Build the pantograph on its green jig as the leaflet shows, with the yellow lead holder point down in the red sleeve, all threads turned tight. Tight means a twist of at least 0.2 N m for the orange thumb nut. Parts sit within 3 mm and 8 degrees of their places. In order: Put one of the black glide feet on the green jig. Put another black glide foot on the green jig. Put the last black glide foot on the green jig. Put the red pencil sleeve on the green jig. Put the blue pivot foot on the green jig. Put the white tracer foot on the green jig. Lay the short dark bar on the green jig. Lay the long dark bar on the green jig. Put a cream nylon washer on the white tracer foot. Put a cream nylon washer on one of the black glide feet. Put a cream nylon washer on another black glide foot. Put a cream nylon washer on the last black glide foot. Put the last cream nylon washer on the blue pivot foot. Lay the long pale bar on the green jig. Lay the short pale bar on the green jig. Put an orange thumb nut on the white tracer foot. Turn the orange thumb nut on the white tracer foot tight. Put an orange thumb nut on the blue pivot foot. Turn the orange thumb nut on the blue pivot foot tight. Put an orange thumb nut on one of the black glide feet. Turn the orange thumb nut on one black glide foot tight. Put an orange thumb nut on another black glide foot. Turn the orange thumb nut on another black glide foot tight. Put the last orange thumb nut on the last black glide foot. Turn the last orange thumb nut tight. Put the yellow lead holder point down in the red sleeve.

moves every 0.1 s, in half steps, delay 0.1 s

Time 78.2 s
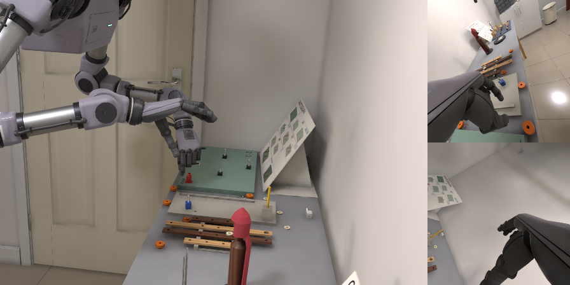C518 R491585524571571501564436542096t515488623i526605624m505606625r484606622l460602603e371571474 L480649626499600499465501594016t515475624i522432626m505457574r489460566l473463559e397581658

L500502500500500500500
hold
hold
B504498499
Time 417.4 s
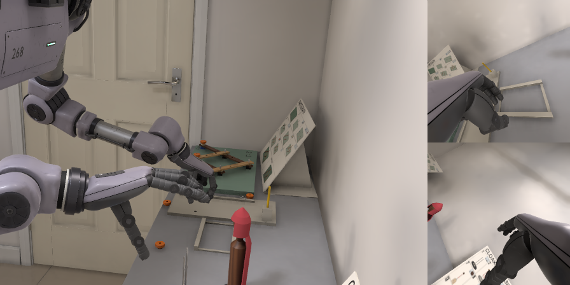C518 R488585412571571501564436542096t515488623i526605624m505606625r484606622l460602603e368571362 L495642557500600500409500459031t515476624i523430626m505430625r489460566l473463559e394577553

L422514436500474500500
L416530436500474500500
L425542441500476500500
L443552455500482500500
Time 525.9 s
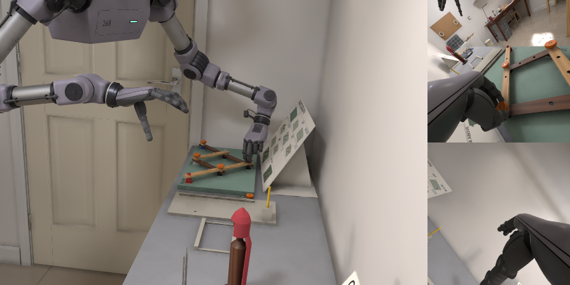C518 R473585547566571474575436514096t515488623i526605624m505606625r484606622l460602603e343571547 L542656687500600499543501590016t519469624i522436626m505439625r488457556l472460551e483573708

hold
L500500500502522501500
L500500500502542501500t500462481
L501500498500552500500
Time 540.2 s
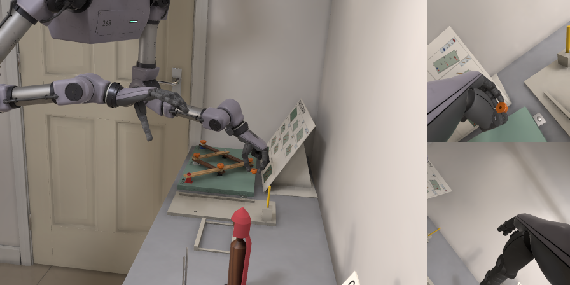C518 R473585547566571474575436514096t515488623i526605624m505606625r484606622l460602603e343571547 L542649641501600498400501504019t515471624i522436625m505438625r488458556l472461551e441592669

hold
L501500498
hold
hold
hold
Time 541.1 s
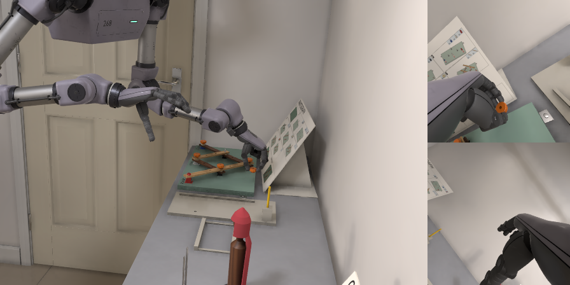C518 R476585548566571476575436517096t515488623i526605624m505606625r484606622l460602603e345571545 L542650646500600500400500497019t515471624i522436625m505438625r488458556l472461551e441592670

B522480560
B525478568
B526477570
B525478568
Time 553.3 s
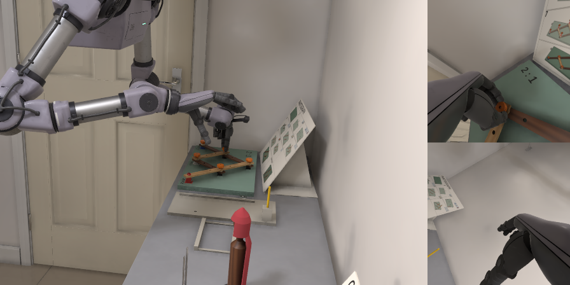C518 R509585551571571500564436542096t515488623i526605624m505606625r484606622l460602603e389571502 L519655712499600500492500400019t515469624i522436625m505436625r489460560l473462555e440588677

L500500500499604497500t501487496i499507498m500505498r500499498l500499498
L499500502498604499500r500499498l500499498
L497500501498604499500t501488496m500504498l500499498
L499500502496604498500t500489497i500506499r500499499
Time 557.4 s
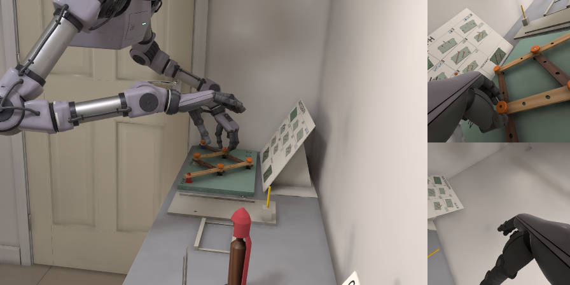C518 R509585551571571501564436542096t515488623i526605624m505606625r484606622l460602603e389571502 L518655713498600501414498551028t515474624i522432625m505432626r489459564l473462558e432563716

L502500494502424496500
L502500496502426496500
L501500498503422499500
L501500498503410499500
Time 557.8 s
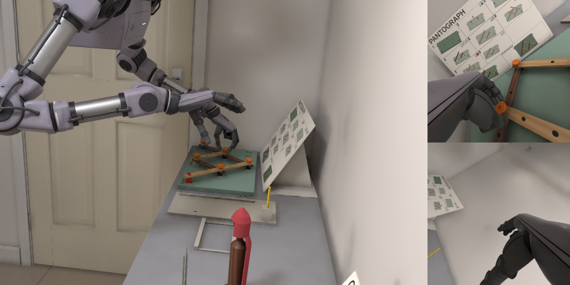C518 R509585551571571500564436542096t515488623i526605624m505606625r484606622l460602603e389571502 L518655712499600500400499500028t515474624i522432625m505432626r489460566l473462559e422570707

L502502496503402497500l500500501
L503502499503396497500
L503500499503396499500
L504498502502392501500
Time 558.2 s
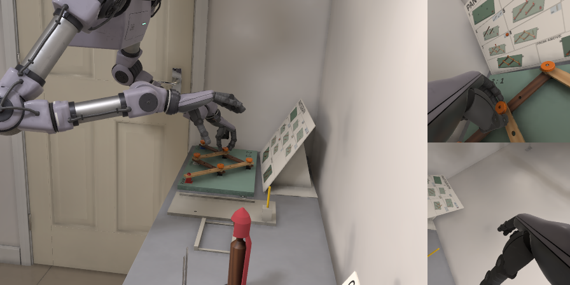C518 R509585551571571500564436542096t515488623i526605624m505606625r484606622l460602603e389571502 L518655712500600499422499437028t515474624i522432625m505432626r489460566l473462560e422580692

L503500499504394502500
L503500499504394502500
L503500499504392502500
L502498501502394501500
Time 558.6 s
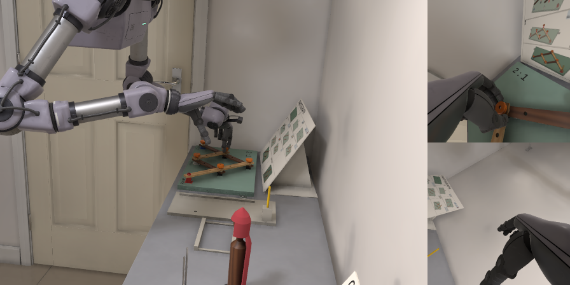C518 R509585551571571500564436542096t515488623i526605624m505606625r484606622l460602603e389571502 L519655712500600500489500401028t515474624i522432625m505432626r489460566l473462560e436588679

L502498501501396503500
L500498500501394503500
L502498501501406503500
L500498500501444503500
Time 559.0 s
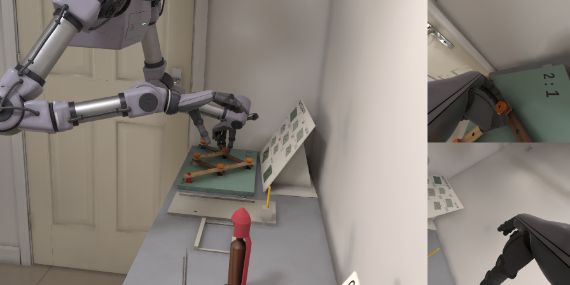C518 R509585551571571500564436542096t515488623i526605624m505606625r484606622l460602603e389571502 L519655712501600500560499420028t515474624i522432625m505432626r489460566l473462560e456588675

hold
hold
hold
L501498503t500498500i500503500m500503500
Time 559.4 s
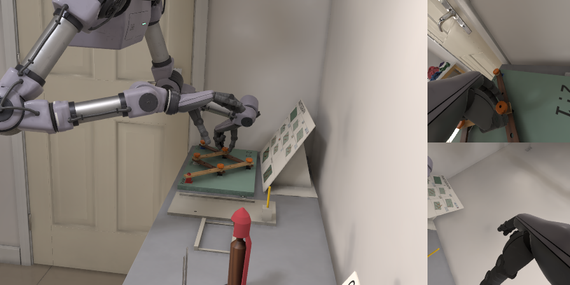C518 R509585551571571500564436542096t515488623i526605624m505606625r484606622l460602603e389571502 L519655712500600500578500437028t515474624i522432625m505431626r489460566l473462560e462586675

Lt501499500i500501500m500501500
L499500502t501488498i500506499m500506498r500500499l500500499
L499500502500508500500t503474491i499513496m500513495r500500497l500500497
L500500500498544499500t504463483i498520493m500519491
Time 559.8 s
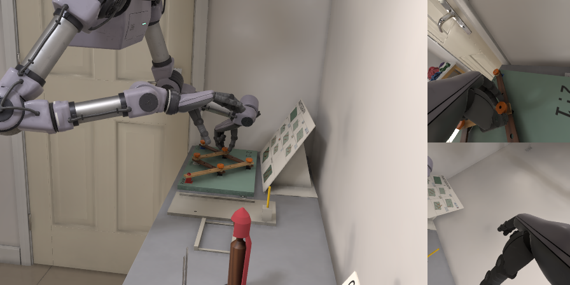C518 R509585551571571500564436542096t515488623i526605624m505606625r484606622l460602603e389571502 L519655713500600500578501437023t515472624i522433625m505434625r489460565l473462560e463586675

L500500500498582499500t503470487i499516494m500515493r500500497
L498500499500600500500t503472488r500500497l500500498
L498500499500604500500t503474489i499515495m500514494l500500498
L498500499500606500500t503477491i499513496m500512495r500500497l500500498
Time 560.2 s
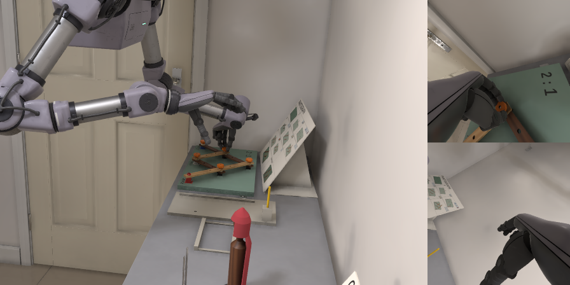C518 R509585551571571500564436542096t515488623i526605624m505606625r484606622l460602603e389571502 L519655713499600500539500408017t515468623i522436625m505436624r489460562l473462557e450589675

L497500501501608498500t502480493i499511497m500510496r500499497l500500498
L497500501499604497500t502483494i499510497m500509497l500499498
L497500501499606497500t501484495i499509498r500499498l500499498
L499502502498604499500t501486496i499508498m500508498r500499498l500499498
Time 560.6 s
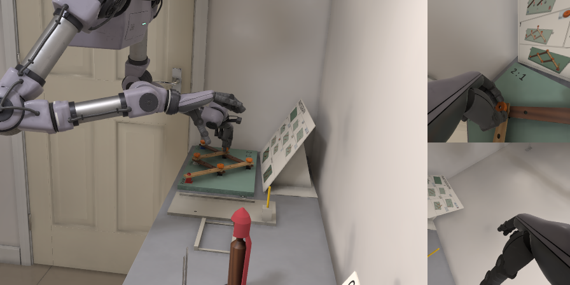C518 R509585551571571500564436542096t515488623i526605624m505606625r484606622l460602603e389571502 L519655712499600500464500407018t515468624i522435625m505435625r488459558l473462554e431586682

L499502502498604499500t501486496m500507498l500499498
L499500502498604499500t501486496i499507498r500499499
L497500501498600499500t501487496i500506498m500505498l500499499
L499502502496592498500t501488496
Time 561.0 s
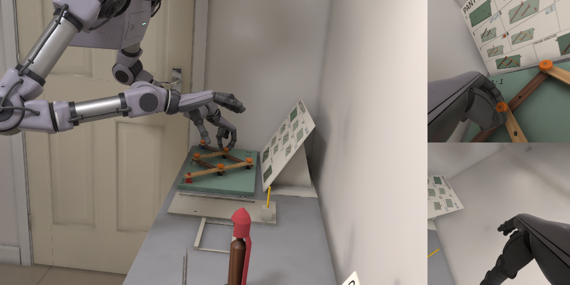C518 R509585551571571501564436542096t515488623i526605624m505606625r484606622l460602603e389571502 L518655712499600501410499457019t515470624i522436625m505436625r488458556l472461552e421577697

L498502504496580498500
L498500504498574499500t501486496
L498502504499574502500t501482494i499508498m500507497
L501502503497574501500t501479493i499510497m500509497
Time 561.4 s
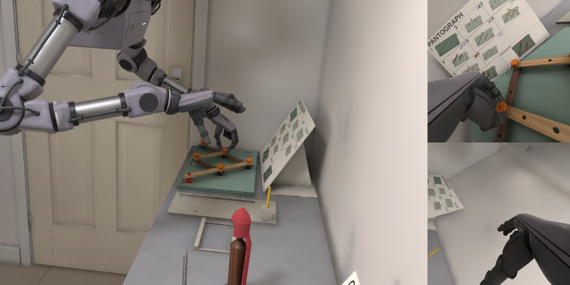C518 R509585551571571500564436542096t515488623i526605624m505606625r484606622l460602603e389571502 L518655713500600501402500517019t516470624i522435625m505436625r488457556l472460551e424567710

L501500503497578501500t501479493i499511497
L501500503497586501500m500509497
L502500501497594501500
L502500501497600501500t500481494i499511497m500508497
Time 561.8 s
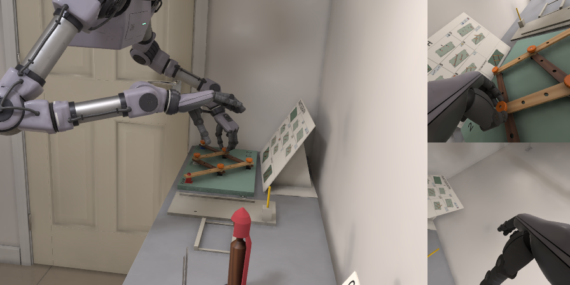C518 R509585551571571500564436542096t515488623i526605624m505606625r484606622l460602603e389571502 L518655713500600501427499568018t516469624i522435625m505436625r488457556l472460551e436563717

L502500501497604501500t500483494i499510497
L502500501499604502500
L502500501499606502500t500485495i499509497m500507497
L503500499500606504500
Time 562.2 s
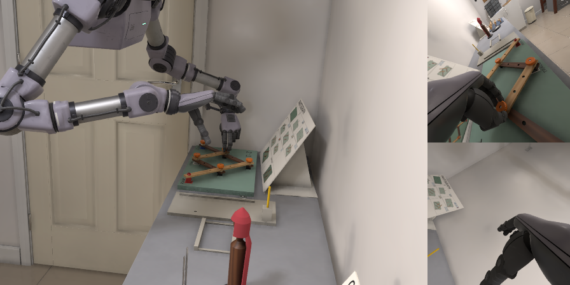C518 R509585551571571500564436542096t515488623i526605624m505606625r484606622l460602603e389571502 L518655713501600500491500600018t515468624i522435625m505436625r488457556l472460551e454569710

L503500499500606504500
L503500499501606503500t500484495m500508497
L501500498501598503500t501482494i499511497m500509497
L501500498501560503500
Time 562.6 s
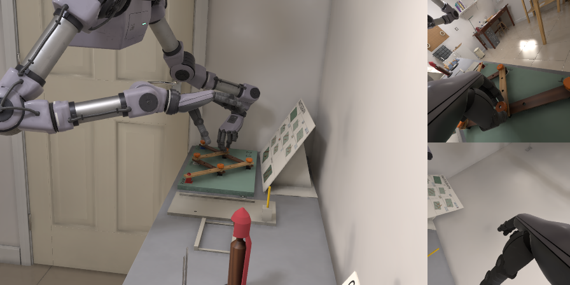C518 R509585551571571500564436542096t515488623i526605624m505606625r484606622l460602603e389571502 L519655714501600499563500578018t515468624i522435625m505436625r488457556l472460551e474573696

L501500498501524503500t501481493m500510496
hold
Lt501485495i499509498m500508497
Lt501492498i500505499m500504499
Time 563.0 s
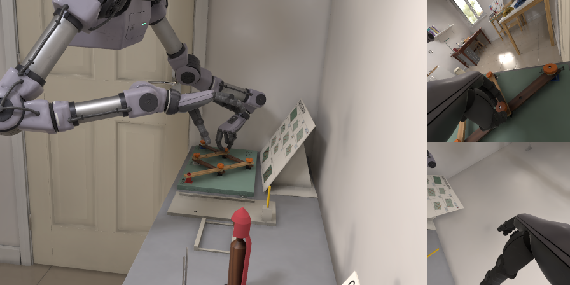C518 R509585551571571500564436542096t515488623i526605624m505606625r484606622l460602603e389571502 L519655713500600499581500558018t514468624i522435625m505436625r488457556l472460551e478574691

L501500498502498501500t500498500i500501500m500501500
L501500498503488499500t500500499i500500499m500499500
L501500498503454499500t500500499i500499500
L498500499500418500500i500499500m500499500
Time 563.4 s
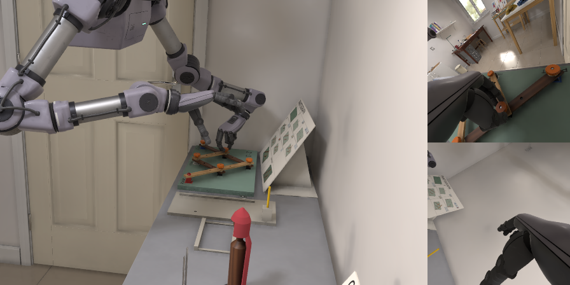C518 R509585551571571500564436542096t515488623i526605624m505606625r484606622l460602603e389571502 L519655713500600501577499564021t515470624i522434625m505435625r488457556l472460551e477574691

L497500501500398500500t500501500i500499500m500499500
L497500501499394497500i500499500m500498500
L497500501499392497500i500499500
L497498501499394497500i500499500
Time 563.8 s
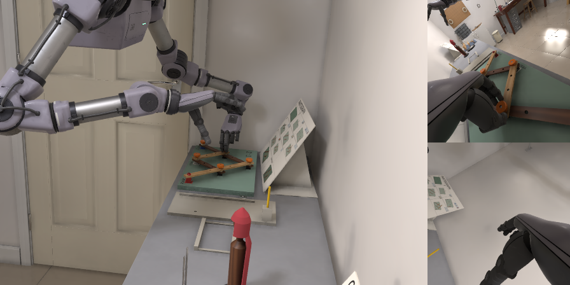C518 R509585551571571501564436542096t515488623i526605624m505606625r484606622l460602603e389571502 L519655713499600502515498599024t514472623i522432625m505433625r488457556l472460551e464572703

L498498499499392497500t500501500r500501502l500501502
L497500497499394497500t500502501i500501500r500501504l500501503
L497502497499398497500i500501500r500501505l500502505
L498502499500402496500i500500501r500501506l500501505
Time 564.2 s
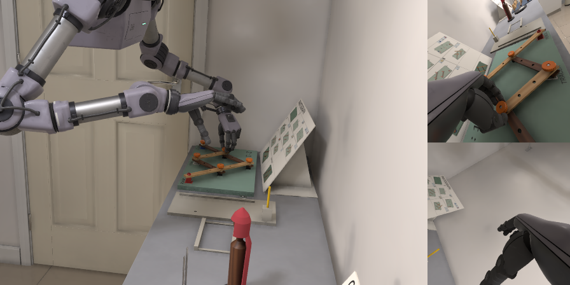C518 R509585551571571501564436542096t515488623i526605624m505606625r484606622l460602603e389571502 L518655713498600502443497582026t514473624i522432625m505432625r488458559l473461553e444565714

L498500499500412496500t501501500i500499500m500499500r500501505l500501504
L499500497500418496500r500501504l500500503
L502500496502422496500
L502500496502424496500l500500501
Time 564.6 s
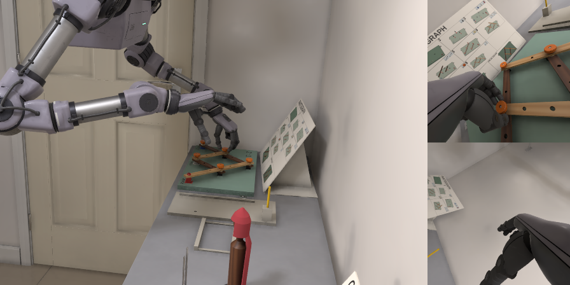C518 R509585551571571500564436542096t515488623i526605624m505606625r484606622l460602603e389571502 L518655713498600500405498532028t515474624i522432625m505432625r489460565l473462558e429564714

L502500496502424496500r500500501
L501500498503418497500
L502500496503408499500
L503500497503402499500
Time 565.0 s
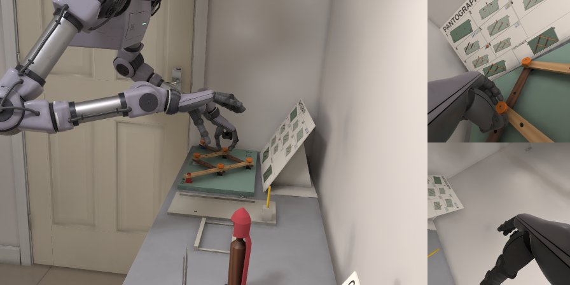C518 R509585551571571500564436542096t515488623i526605624m505606625r484606622l460602603e389571502 L518655712499600500403499475028t515474624i522431625m505431625r489460566l473462559e421572703

L503500499503396497500
L503500499503396497500
L503500499503394499500
L502500501504396502500
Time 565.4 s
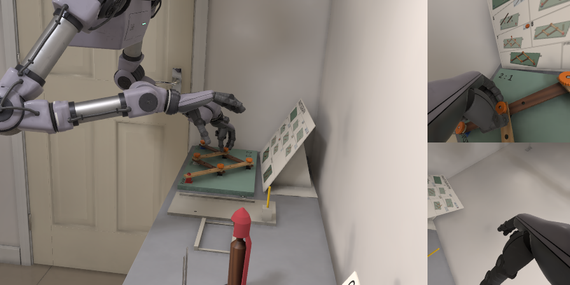C518 R509585551571571500564436542096t515488623i526605624m505606625r484606622l460602603e389571502 L518655712500600500446500416028t515474624i522431625m505431625r489460566l473462559e424583687

L502500501504394502500
L503500499502392501500
L503498499502392501500
L502498501501394503500
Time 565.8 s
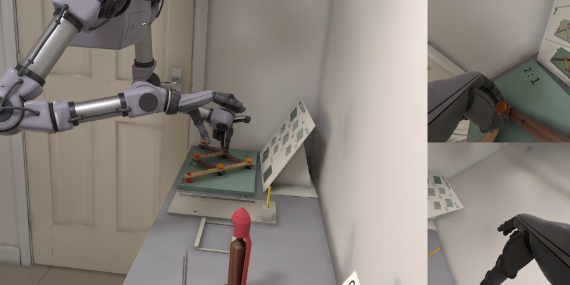C518 R509585551571571500564436542096t515488623i526605624m505606625r484606622l460602603e389571502 L519655712501600500520500402028t515474624i522431625m505431625r489460566l473462559e441589676

L502500501501396503500
L502498501501412503500
L500496500501450503500
hold
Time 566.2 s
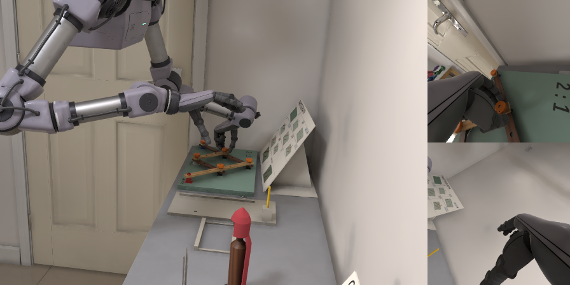C518 R509585551571571500564436542096t515488623i526605624m505606625r484606622l460602603e389571502 L519655713501600501577500436028t515474624i522431625m505431625r489460566l473462559e461587675

hold
hold
L501500503497500501500t500498500i500502500m500502500
Lt500496500i500504500m500505500
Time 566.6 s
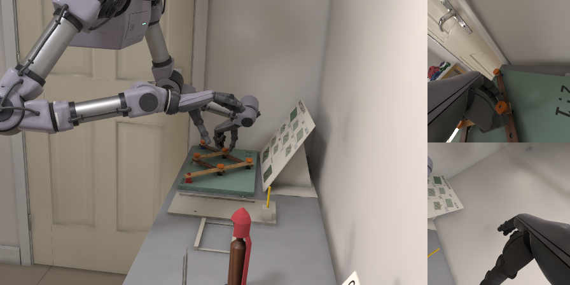C518 R509585551571571500564436542096t515488623i526605624m505606625r484606622l460602603e389571502 L519655712500600501578501438028t515474624i522431625m505431625r489460566l473462559e463586675

L499502502498502499500i500504500
L500502500500510500500t500497500i500501500m500502500
L500500500500544500500t501485496i499507498m500506497r500500498l500500499
L501502498498582499500t502473490i499512496m500511495r500500497l500500497
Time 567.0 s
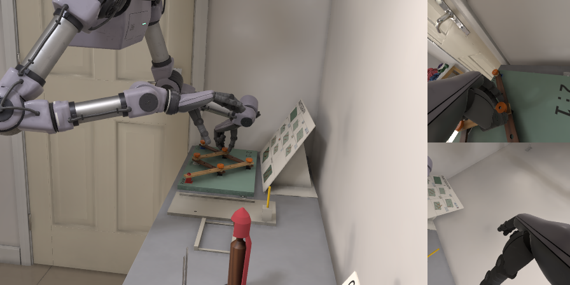C518 R509585551571571500564436542096t515488623i526605624m505606625r484606622l460602603e389571502 L519655713500600500574500433022t515471624i522434625m505435625r489460566l473462559e462586675

L496502498498600499500t503472488i499514495m500513494
L498500499501604498500t502474489i499514495m500514494r500500497
L498500499501606498500t502476491i499514496r500500497l500500498
L497500501501604498500t502478491i499513496m500513495l500500498
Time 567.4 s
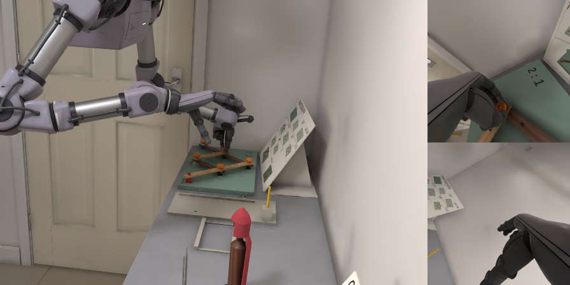C518 R509585551571571500564436542096t515488623i526605624m505606625r484606622l460602603e389571502 L519655712499600500511500401017t516468623i522436625m505435625r489460562l473462556e445589676

L497500501498606499500t501479492i499512496m500512495r500500497l500500498
L497500501498606499500t501481493i499510497m500509496l500499498
L497500501499606497500t501483495i499508498m500508497r500499497l500499498
L497500501499604497500t501485495l500499498
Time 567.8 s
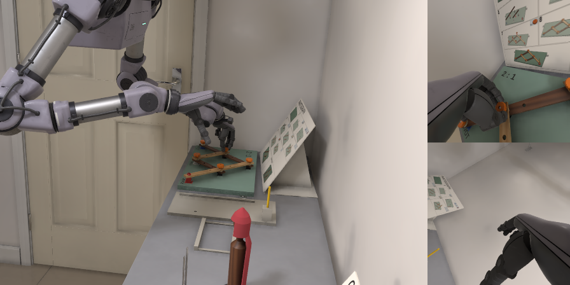C518 R509585551571571500564436542096t515488623i526605624m505606625r484606622l460602603e389571502 L519655712499600500439499420018t516469624i522436625m505436625r489460559l473462554e427584685

L498500504498604499500i499507498r500499498l500499498
L498500504496602498500t501487496i500506498m500507498r500499499
L498500504496590498500t500486496i499507498r500499499l500499499
L498500504498582499500t500484495i499508498m500508497r500499499
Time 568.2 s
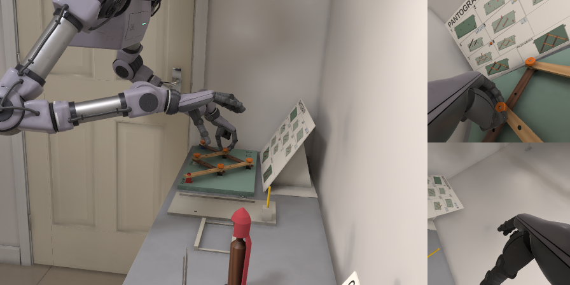C518 R509585551571571500564436542096t515488623i526605624m505606625r484606622l460602603e389571502 L518655712499600500402499482019t516469624i522436625m505436625r488458557l472460551e421574700

L500502504498576499500r500499499
L500502504497574501500
L500500504497576501500
L501500503497578501500
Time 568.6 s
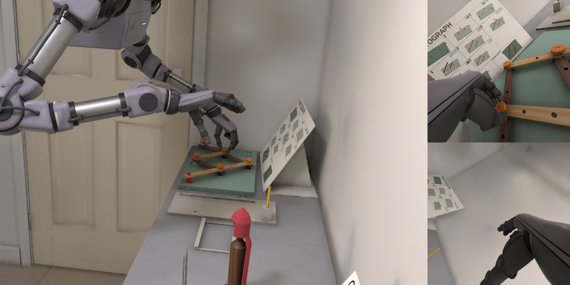C518 R509585551571571500564436542096t515488623i526605624m505606625r484606622l460602603e389571502 L518655713499600501407499537018t516469624i522436625m505436625r488457556l472460551e426565712

L501500503497586501500
L501500503497592501500
L504500502497598501500
L504500502497602501500
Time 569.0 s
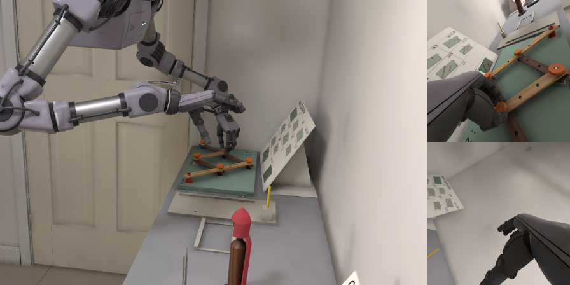C518 R509585551571571500564436542096t515488623i526605624m505606625r484606622l460602603e389571502 L518655713500600500447500585018t516469624i522436625m505436625r488457556l472460551e440564716

L504500502497604501500
L502500501499604502500
L503500499501604503500t500485496m500507498
L503500499501606503500
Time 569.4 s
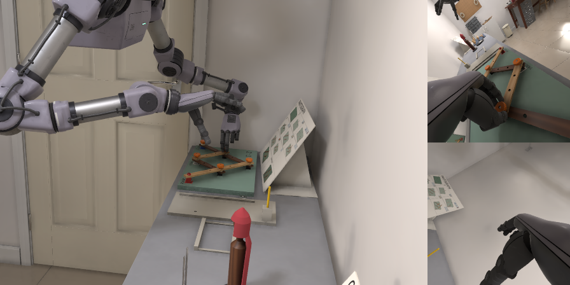C518 R509585551571571500564436542096t515488623i526605624m505606625r484606622l460602603e389571502 L518655714501600500520500598018t515469624i522436625m505436625r488457556l472460551e460570706

L503500497501606503500
L503500497501598503500
L503500497501560503500t501487496i500507498
L501500498501522503500t501489496i500506498m500507497
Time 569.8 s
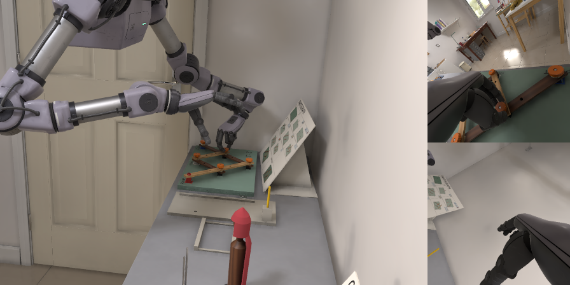C518 R509585551571571500564436542096t515488623i526605624m505606625r484606622l460602603e389571502 L519655713500600499579500562018t515469624i522436625m505435625r488457556l472460551e476574692

Lt500490497m500506498
Li500505499
Lt500492498i500504499m500504499
L502500496500498500500t500498500i500501500m500501500
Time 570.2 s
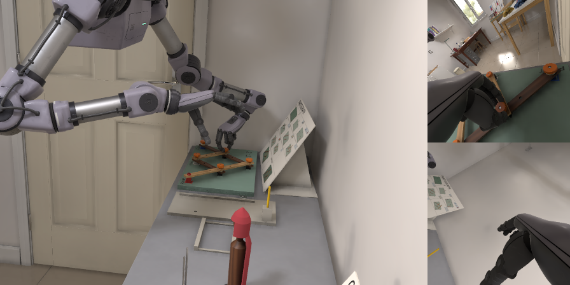C518 R509585551571571500564436542096t515488623i526605624m505606625r484606622l460602603e389571502 L519655713500600500581501558019t515469624i522436625m505435625r488457556l472460551e478574690

L502500496501488498500t500501500i500500499m500499500
L501500498503452499500i500499500
L500500500500416500500i500499500m500499500
L499500502500398500500t500501500i500499500m500499500
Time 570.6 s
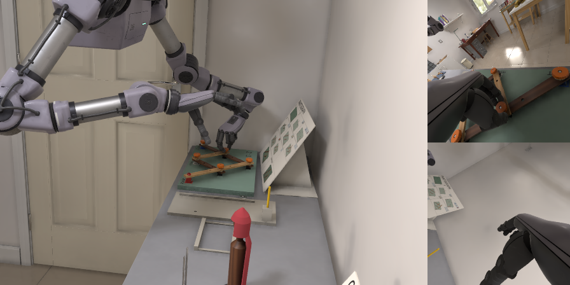C518 R509585551571571500564436542096t515488623i526605624m505606625r484606622l460602603e389571502 L519655713500600501566499575022t515471624i522434625m505434625r488457556l472460551e476574693

L497500501500394500500i500498500m500498500
L498500499499394497500
L498500499499394497500t500501500
L497500501499394497500i500501500
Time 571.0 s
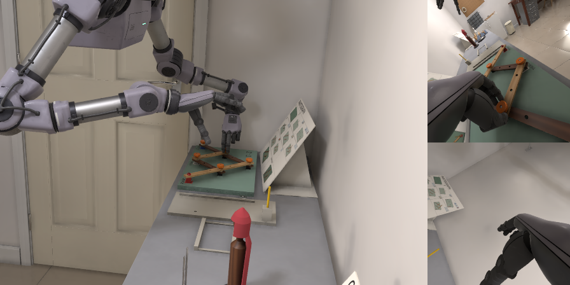C518 R509585551571571501564436542096t515488623i526605624m505606625r484606622l460602603e389571502 L519655713499600502496498600025t515472624i522432625m505433625r488457556l472460551e460571706

L496500498499396497500t500501500i500501500r500501502l500501501
L496500498499400497500t500501500r500502505l500501504
L498500499499404497500t500502500i500499500r500502506
L499500497500410496500r500501505l500501505
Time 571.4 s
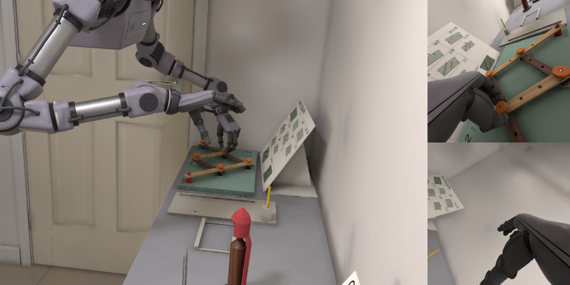C518 R509585551571571501564436542096t515488623i526605624m505606625r484606622l460602603e389571502 L518656713498600501429498570026t515473624i522433625m505432625r488459559l473461553e439564715

L499500497502420496500m500499500r500501504l500501504
L500500496502426496500r500501504
L502500496502426496500l500501502
L502500496502426496500r500500502
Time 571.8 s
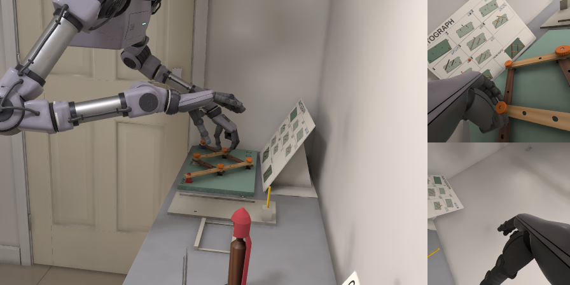C518 R509585551571571500564436542096t515488623i526605624m505606625r484606622l460602603e389571502 L518655713499600500402499520028t515475624i522432625m505432625r489460564l473462558e426566712

L501500498501420498500l500500501
L503500499503412499500l500500501
L503500499503402499500
L503500499503398499500
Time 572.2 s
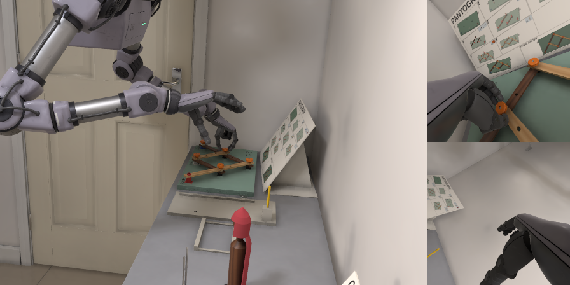C518 R509585551571571500564436542096t515488623i526605624m505606625r484606622l460602603e389571502 L518655712499600499408499460028t515474624i522432625m505431625r489460566l473462559e421575699

L503500499504396500500
L503500499504394500500
L503500499504394500500
L502500501502392501500
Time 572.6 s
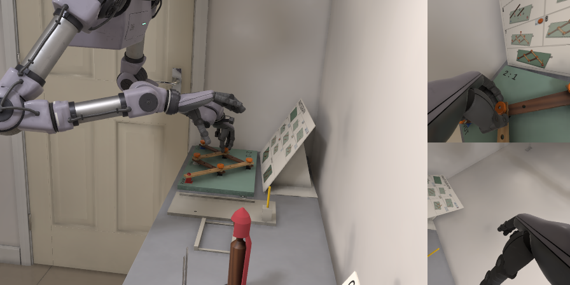C518 R509585551571571500564436542096t515488623i526605624m505606625r484606622l460602603e389571502 L519655712500600499461500408028t515474624i522432625m505431625r489460566l473463560e427585684

L502500501501394503500
L502500501501394503500
L502498501501394503500
L502498501501394503500
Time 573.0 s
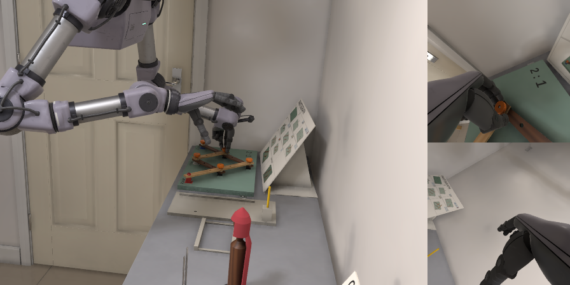C518 R509585551571571500564436542096t515488623i526605624m505606625r484606622l460602603e389571502 L519656712501600499536499407028t515474624i522432625m505431625r489460566l473463560e446589675

L501498503503408503500
L500498500501446503500
hold
hold
